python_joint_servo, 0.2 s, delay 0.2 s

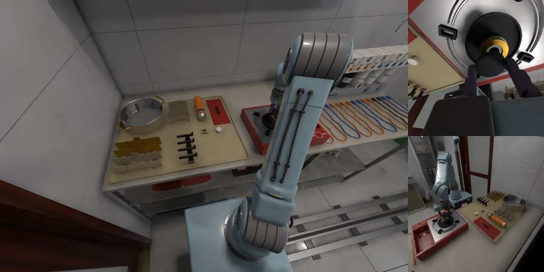R joints 27 31 -8 95 -12 64 -39, 506 -280 154, 0 0 -100, -26 -97 0, 49. Torso joints 465. Base. Head -12 51. Camera 15 168 648, 62 -13 -77, -21 -98 0
arm.servo_j([0.472, 0.543, -0.131, 1.657, -0.211, 1.109, -0.673])
arm.gripper.move(0.049)
torso.move(0.465)
base.move(0.000, 0.000, 0.000)
head.move(-0.208, 0.882)

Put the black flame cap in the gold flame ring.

arm.servo_j([0.491, 0.562, -0.133, 1.649, -0.205, 1.092, -0.687])
arm.gripper.move(0.039)
